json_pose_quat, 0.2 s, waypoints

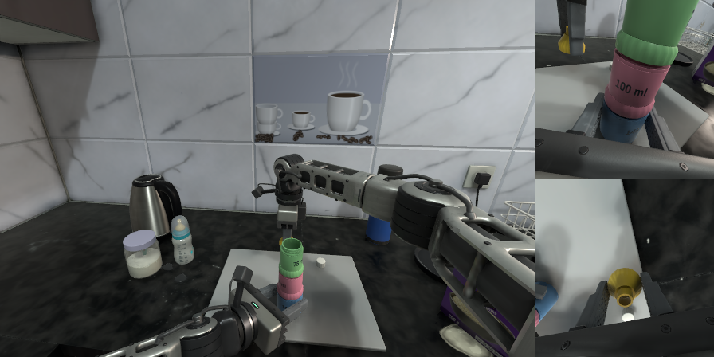R 592 -268 68, 1 0 -100, 88 -47 1, 43. L 448 -208 41, 37 -90 -26, -93 -38 0, 52. Base. Camera 127 -33 440, 88 -34 -35, -36 -93 0
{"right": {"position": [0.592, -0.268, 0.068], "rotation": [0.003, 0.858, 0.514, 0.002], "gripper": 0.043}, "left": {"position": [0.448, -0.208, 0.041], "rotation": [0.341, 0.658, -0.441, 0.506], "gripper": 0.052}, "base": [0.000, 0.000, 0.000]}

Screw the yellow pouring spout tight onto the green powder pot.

{"right": {"position": [0.583, -0.264, 0.117], "rotation": [-0.001, 0.702, 0.712, 0.000], "gripper": 0.033}, "left": {"position": [0.448, -0.208, 0.039], "rotation": [0.340, 0.660, -0.441, 0.504], "gripper": 0.042}}
